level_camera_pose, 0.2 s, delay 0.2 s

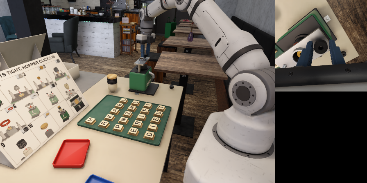R 53 299 1065, 0 100 1, 76 0 66, 32. Base. Camera 500, 1 46 89, 100 -2 0
R513575516500600501576500566032 B500500500

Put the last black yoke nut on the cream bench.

R513575516500600501597500478032
